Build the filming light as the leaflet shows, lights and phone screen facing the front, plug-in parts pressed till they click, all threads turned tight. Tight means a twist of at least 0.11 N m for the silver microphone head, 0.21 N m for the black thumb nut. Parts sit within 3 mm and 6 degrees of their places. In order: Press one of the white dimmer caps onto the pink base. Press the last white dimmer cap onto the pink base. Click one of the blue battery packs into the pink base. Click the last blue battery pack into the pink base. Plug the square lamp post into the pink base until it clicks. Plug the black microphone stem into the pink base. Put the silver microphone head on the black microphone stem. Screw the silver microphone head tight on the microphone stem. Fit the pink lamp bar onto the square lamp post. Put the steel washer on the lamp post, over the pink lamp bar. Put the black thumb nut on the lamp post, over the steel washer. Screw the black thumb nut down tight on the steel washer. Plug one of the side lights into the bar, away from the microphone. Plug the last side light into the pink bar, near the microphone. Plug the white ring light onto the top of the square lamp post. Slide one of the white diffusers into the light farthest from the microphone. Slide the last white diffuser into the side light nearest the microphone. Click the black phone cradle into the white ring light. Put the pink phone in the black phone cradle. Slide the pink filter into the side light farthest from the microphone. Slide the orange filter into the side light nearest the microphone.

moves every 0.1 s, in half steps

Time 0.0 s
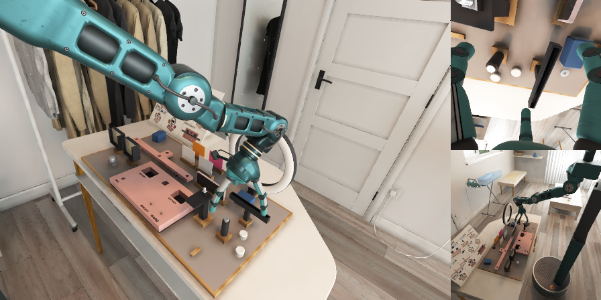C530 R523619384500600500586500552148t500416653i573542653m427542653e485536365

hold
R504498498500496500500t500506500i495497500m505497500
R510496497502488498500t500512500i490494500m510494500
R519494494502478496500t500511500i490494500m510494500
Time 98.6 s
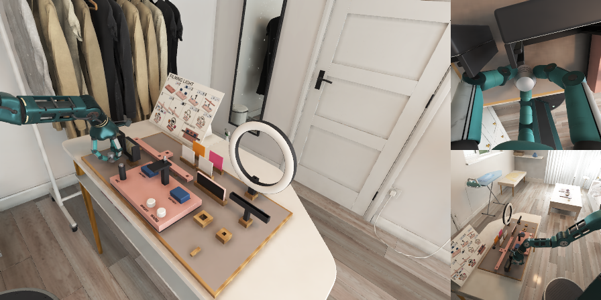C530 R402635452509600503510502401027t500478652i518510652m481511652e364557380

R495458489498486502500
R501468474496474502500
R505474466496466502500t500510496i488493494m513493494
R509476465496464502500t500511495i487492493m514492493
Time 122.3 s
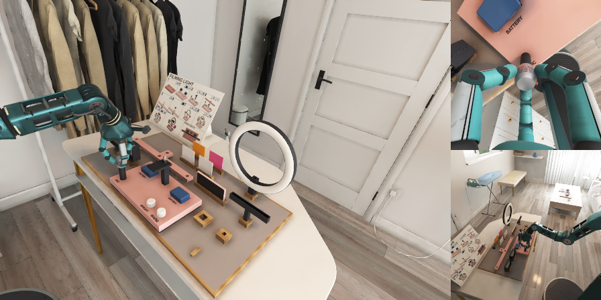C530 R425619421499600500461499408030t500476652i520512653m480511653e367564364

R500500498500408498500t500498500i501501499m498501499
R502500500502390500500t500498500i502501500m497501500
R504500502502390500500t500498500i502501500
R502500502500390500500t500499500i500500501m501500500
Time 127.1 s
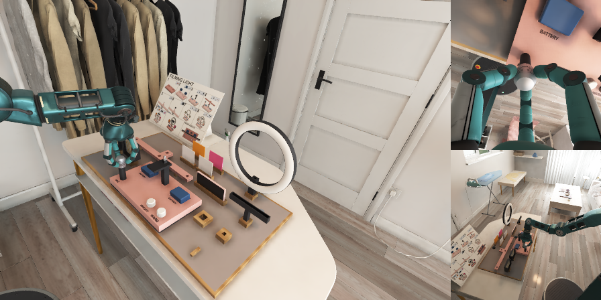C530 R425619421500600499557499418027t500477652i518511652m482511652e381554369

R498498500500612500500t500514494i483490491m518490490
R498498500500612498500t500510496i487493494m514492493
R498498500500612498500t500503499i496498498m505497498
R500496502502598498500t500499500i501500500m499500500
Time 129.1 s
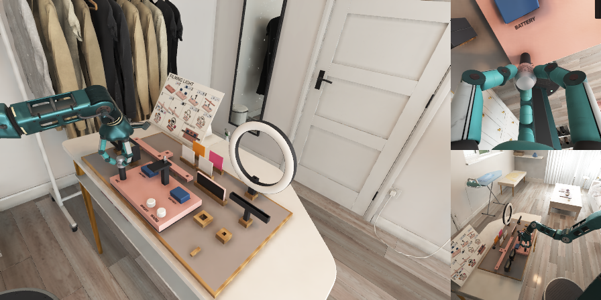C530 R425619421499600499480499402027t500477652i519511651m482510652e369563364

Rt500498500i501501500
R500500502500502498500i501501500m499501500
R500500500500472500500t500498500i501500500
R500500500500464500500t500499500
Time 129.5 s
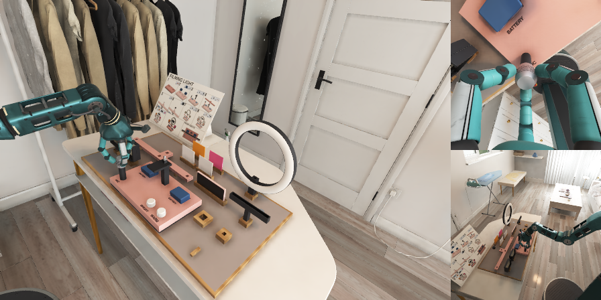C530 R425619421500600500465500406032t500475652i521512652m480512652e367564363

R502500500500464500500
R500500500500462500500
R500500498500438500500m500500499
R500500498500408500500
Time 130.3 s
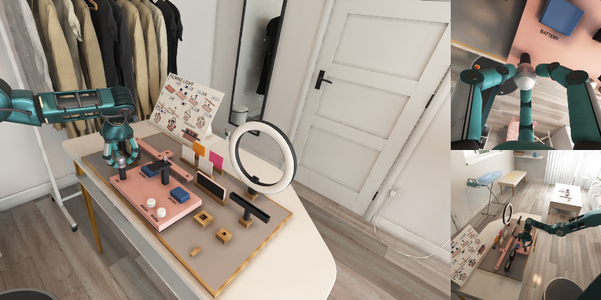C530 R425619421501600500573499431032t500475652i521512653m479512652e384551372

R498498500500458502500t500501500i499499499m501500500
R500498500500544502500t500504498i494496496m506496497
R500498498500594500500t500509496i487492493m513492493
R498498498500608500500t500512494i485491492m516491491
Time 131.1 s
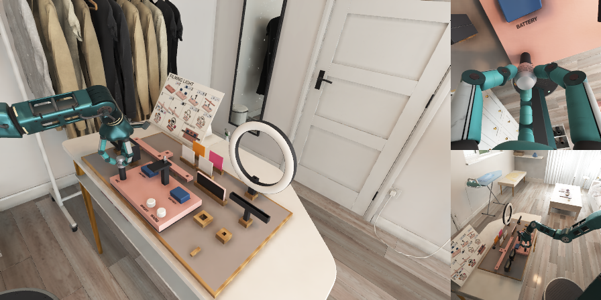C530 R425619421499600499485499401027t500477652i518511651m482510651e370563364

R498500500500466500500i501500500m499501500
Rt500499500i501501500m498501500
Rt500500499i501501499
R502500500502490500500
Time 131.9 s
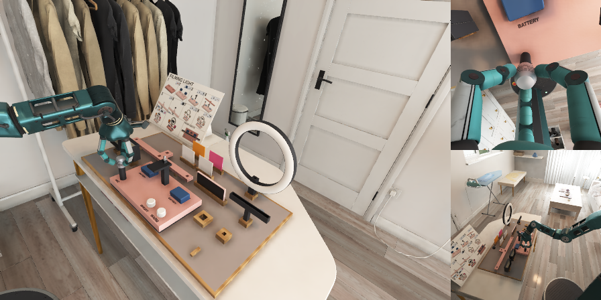C530 R424619421500600500500500400031t500476653i520512652m480512652e372562364

Rt500499500i502501501m503498501
R500500500500508500500t500502499i498499499m501499499
R500500500500522500500t500507497i491495496m507496496
R500500500500534500500t500509497i490494496m508495496
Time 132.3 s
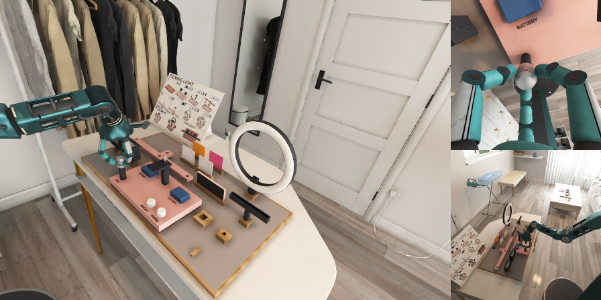C530 R425619421500600500491500400029t500477652i520511652m481511652e371562364

R500500500500540500500t500509497i490494496m509495496
R500500500500542500500t500510496i488493495m511493495
R500500500500542500500t500511495i486492493m513492493
R500500500500534500500t500512494i484491492m515491492
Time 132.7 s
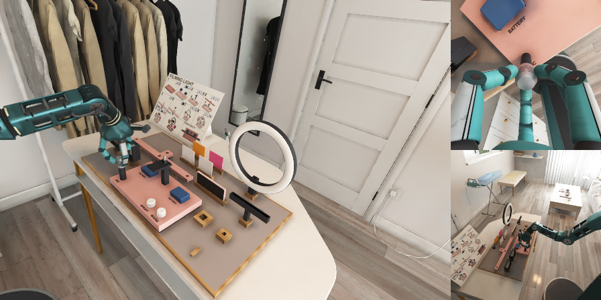C530 R425619422499600500462500408027t500478652i519511652m482511652e367564363

R500500500500520500500t500514494i482490491m517490491
Ri482490490m518490490
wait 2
R500498500
Rt500512495i484492493m515491493
Rt500505498i493496497m506496497
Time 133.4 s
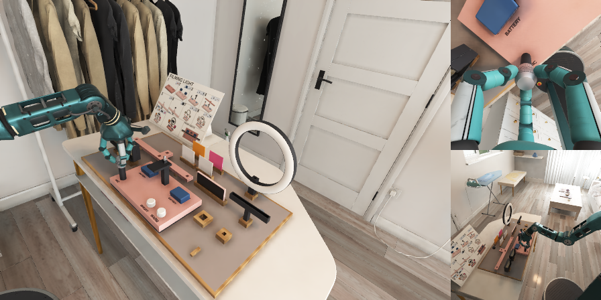C530 R425619421499600500455500411027t500478652i519511652m481511652e366565363

Rt500499500i501500500m499500500
Rt500499500
R500500500t500499500i501501500m499501500
Rt500498500i502501500m499501500
Rt500496500i504502500m496502500
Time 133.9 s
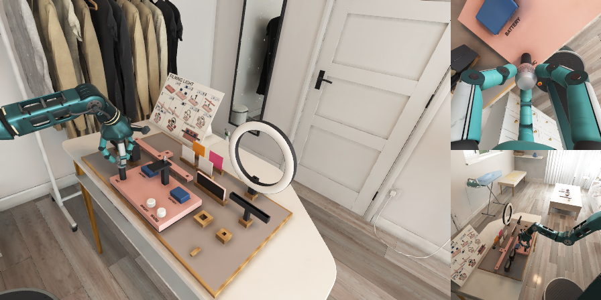C530 R425619421499600500454500411032t500475652i521512652m479512652e366565363

Rt500495500i505503500m495503500
Rt500496500
Rt500497500
hold
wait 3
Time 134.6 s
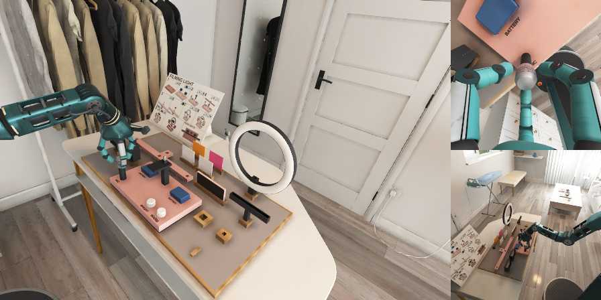C530 R425619421499600500454500411044t500470652i526515652m474515652e366565363

Rm499500500
hold
R500502500
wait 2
R500488498
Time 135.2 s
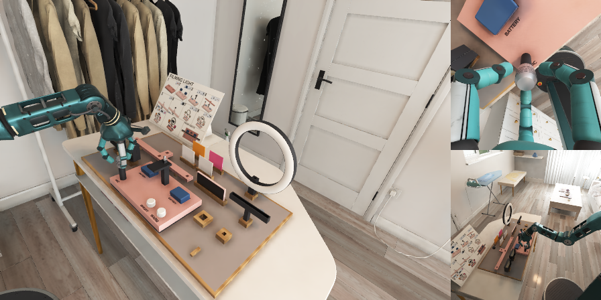C530 R425619421499600500454500411044t500470652i526515652m474515652e366565363

R500476498t500497500i503502500m497502500
R500466500t500491500i508505500m492504500
R498462502t500489500i510506500m491505500
R488458503500496498500i507504500m493504500
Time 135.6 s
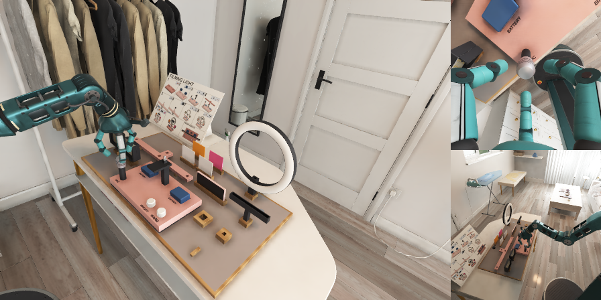C530 R424611421500600501454500411062t500460652i534520652m466519652e366564363

R471458507500492498500
R442466514500484498500
R420476520500478496500
R405486525503474494500
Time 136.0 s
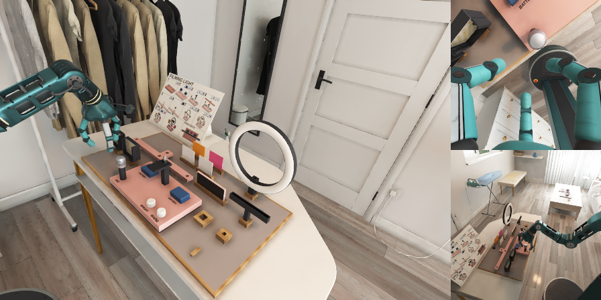C530 R410604425503600502467503406067t500458652i536521652m464521652e361567362

R401492524502474496500
R401498522504474498500
R403502525504474498500
R409506525504476498500
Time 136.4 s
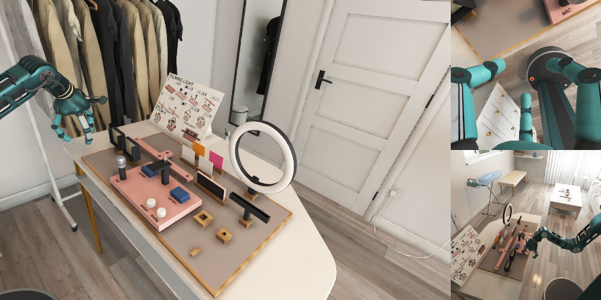C530 R389604431505600505486506401067t500458652i536521652m464521652e350570359

R419508524504480500500
R442508516504486502500
R465506513504490502500
R485504507
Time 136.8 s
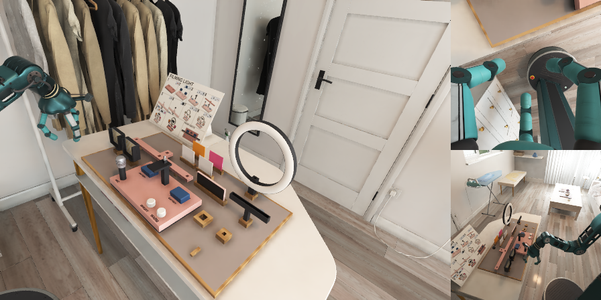C530 R377606434504600508496508400067t500458652i536521652m464521652e346572357

hold
hold
B502500500
B509500499
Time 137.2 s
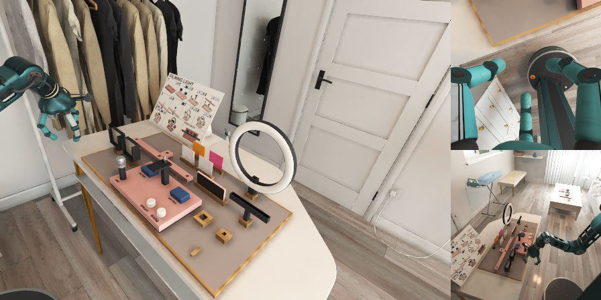C530 R377606435504600508496508400067t500458652i536521652m464521652e346572357

B518500496
B528500489
B537499483
R508502501500500502500 B545498480
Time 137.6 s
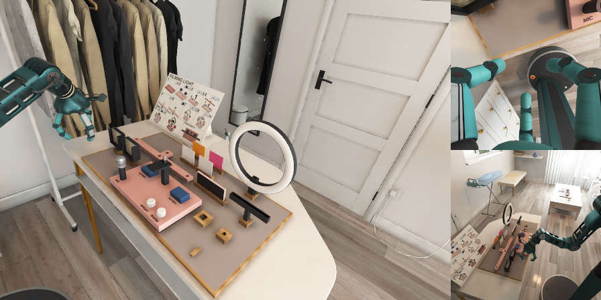C530 R391606437504600508496508400067t500458652i536521652m464521652e357572359

B552498480
B558497482
B563497482
B566497484
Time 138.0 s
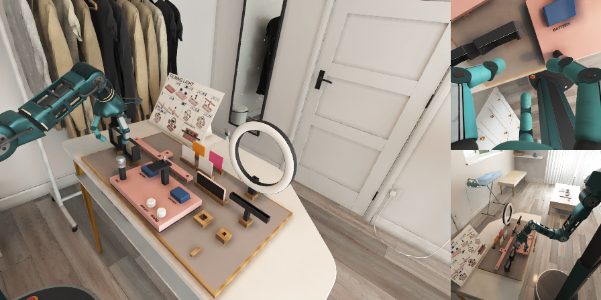C530 R421606439504600508492508401067t500458652i536521652m464521652e383572362

B568497486
B568497487
B566497489
B564497491
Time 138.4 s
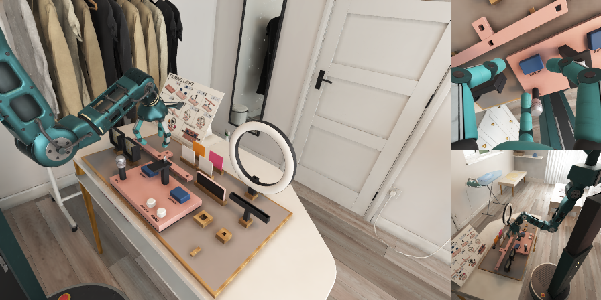C530 R455606439504600508488508401067t500458652i536521652m464521652e413572364

B560497493
B554497495
B547498497
B540498499
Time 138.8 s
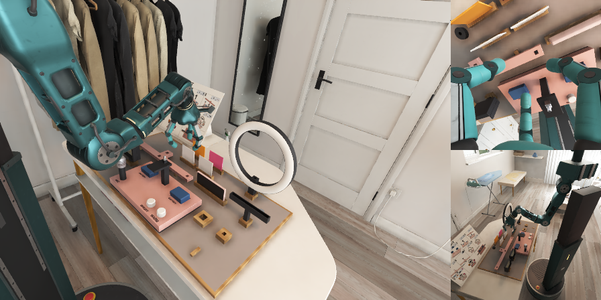C530 R480606439504600508486508401067t500458652i536521652m464521652e438572365

B532498499
B523498500
B513498503
hold
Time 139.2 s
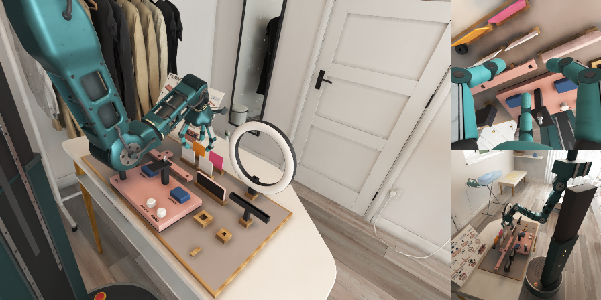C530 R489606440504600508485508401067t500458652i536521652m464521652e449572366

hold
hold
R498500500
hold
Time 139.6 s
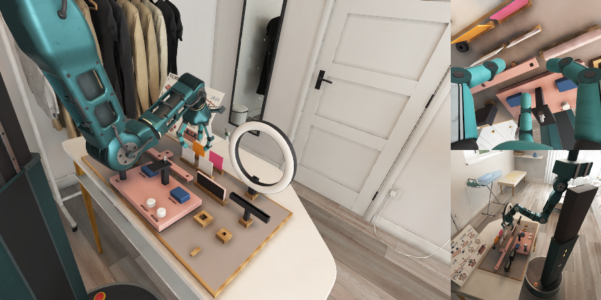C530 R488606440505600508486508401067t500458652i536521652m464521652e448572366

hold
hold
hold
hold
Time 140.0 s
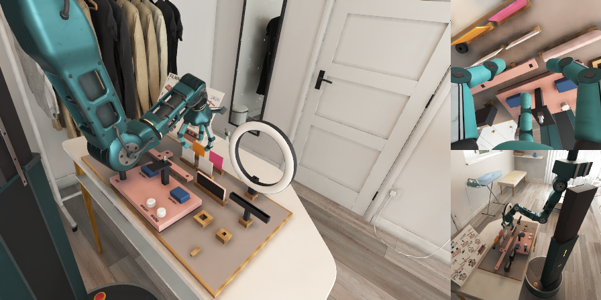C530 R488606440504600508485508401067t500458652i536521652m464521652e448572366

R500502500 B500500500
R500516500e500516500
R500532500e500532500
R500540500e500540500
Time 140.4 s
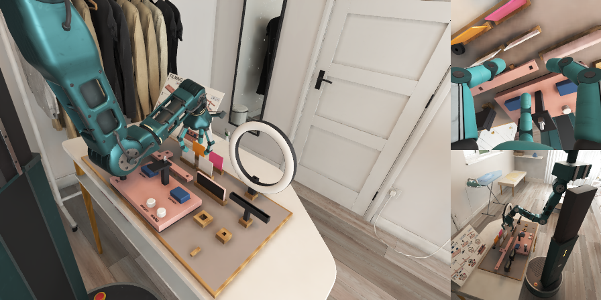C530 R488611439504600508485508401067t500458652i536521652m464521652e448575366

R500538500e500540500
R500530500e502534500
hold
hold
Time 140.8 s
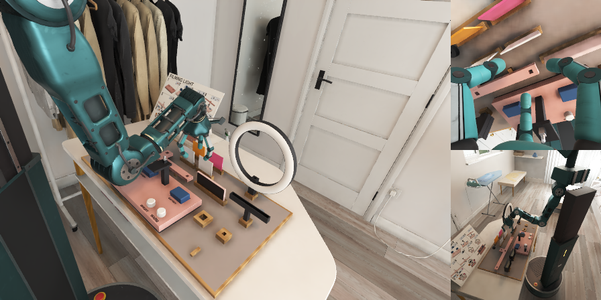C530 R488616440504600508485508401067t500458652i536521652m464521652e448582366

hold
hold
hold
R487504505502496500500
R473508513504490498500
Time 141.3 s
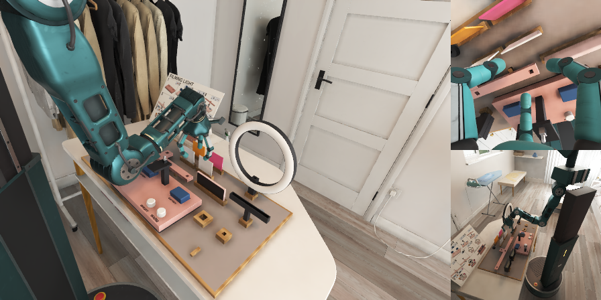C530 R487616440504600508486509401067t500458652i536521652m464521652e448582366

R449512527504482498500
R426518539506476499500
R415524548504472502500
R412528556500470504500
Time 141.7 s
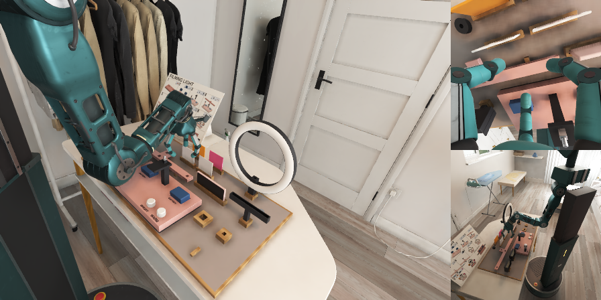C530 R473620448503599512503512401067t500458652i536521652m464521652e445582366

R416532562494472501500
R420538562490474501500
R426544559488476501500
R435546550488478501500
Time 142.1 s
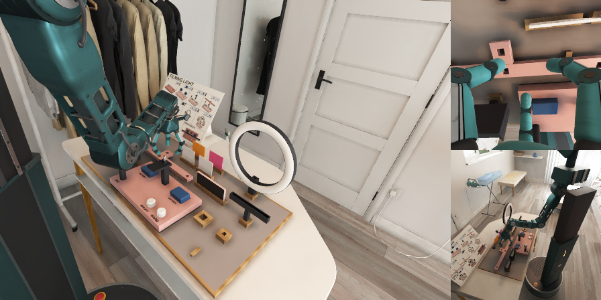C530 R455628461501600505523504403067t500458652i536521652m464521652e443579377

R453536534492486501500
R472524517496492502500
R489512507
hold
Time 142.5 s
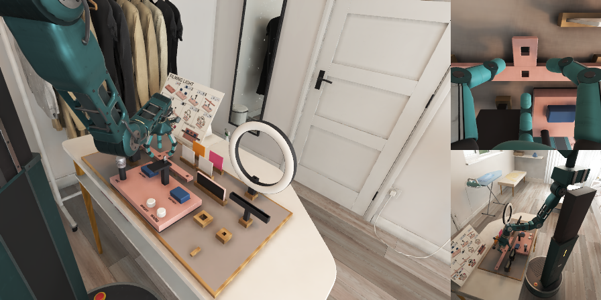C530 R448634466500600500531500405067t500458652i536521652m464521652e442576384

hold
R500504500
R500510500
R502518502
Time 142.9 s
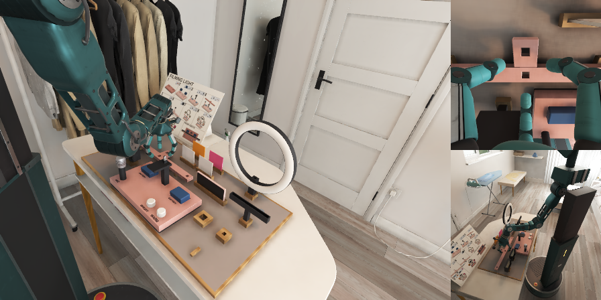C530 R448635466500600500531500405067t500458652i536521652m464521652e442576384

R502526500t500502500i498499500m502499500
R500522500t500505500i496498500m504498500
R500516500
R500508500t500505500i496498500m504498500
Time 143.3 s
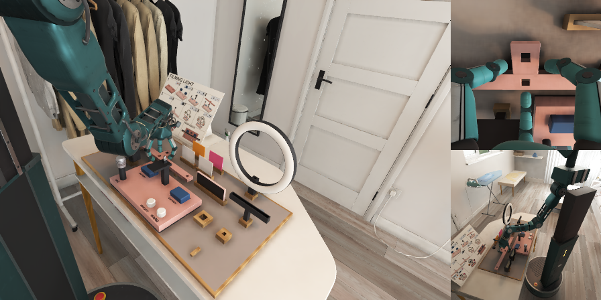C530 R448640466500600500531500405060t500462652i533519652m467519652e443576385

Rt500505500i496498500m504498500
Rt500505500i496498500m504498500
Rt500504500i496498500m504498500
Rt500504500i496498500m504498500
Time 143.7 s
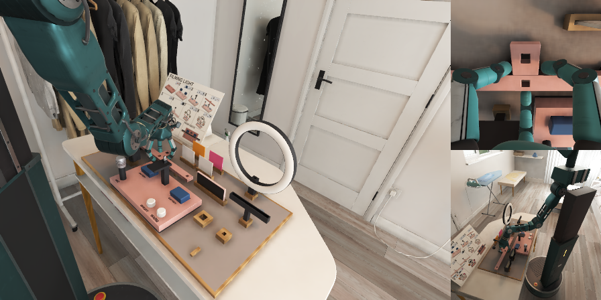C530 R448640466500600500531500405049t500468652i529517652m471517652e443576385

Rt500504500i496498500m504498500
Rt500499500i496498500m504498500
Rt500499500i496498500m504498500
Ri496497500m499500500
Ri495497500
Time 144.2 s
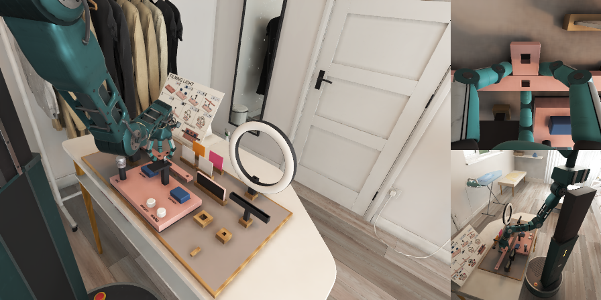C530 R448640466500600500531500405044t500469652i525514653m474515653e443576384

Ri494497500
Rt500503499i495497498m506497498
Rt500509498i490494495m513493496
Rt500514496i484491492m518490493
Rt500513495i483490491
Rm517490493
hold
Ri484491492
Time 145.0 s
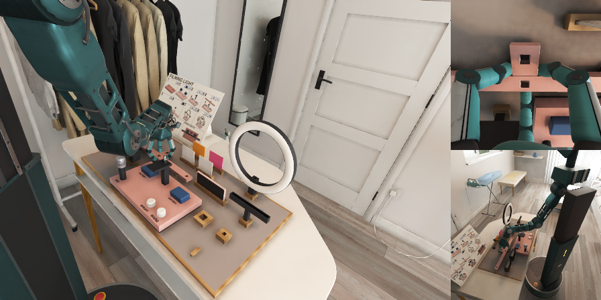C530 R448640466500600500531500405039t500471652i522513652m475514652e443576384

hold
R500498500
R500486500
R500472500
R500452498
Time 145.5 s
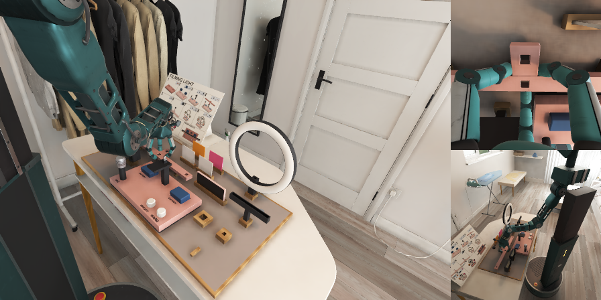C530 R448637466500600500531500405039t500471652i522513652m475514652e443576384

R501434492
R504416482496498500500
R509408471494494497500
R516410457496494498500
